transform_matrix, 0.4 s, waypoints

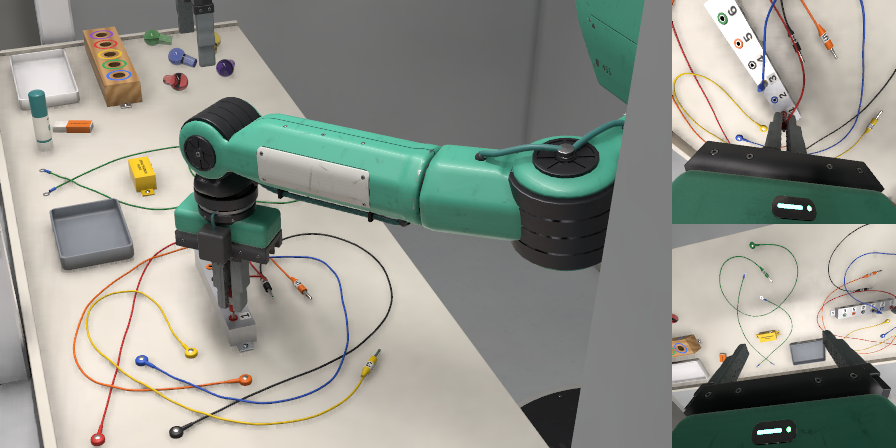R 663 -252 1102, 0 0 -100, 0 100 0, 110. L 710 74 915, 1 0 -100, -77 64 0, 8. Camera 923 1033 1634, -28 -80 -54, -94 34 0
right matrix: -1.000 0.000 -0.002 0.663 0.000 1.000 0.000 -0.252 0.002 0.000 -1.000 1.102; gripper: 0.110
left matrix: -0.641 -0.767 0.006 0.710 -0.767 0.641 0.003 0.074 -0.006 -0.003 -1.000 0.915; gripper: 0.008

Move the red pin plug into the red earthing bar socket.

right matrix: -1.000 0.000 -0.001 0.663 0.000 1.000 -0.001 -0.252 0.001 -0.001 -1.000 1.102
left matrix: -0.642 -0.767 0.001 0.708 -0.767 0.642 0.004 0.073 -0.004 0.002 -1.000 0.896; gripper: 0.000
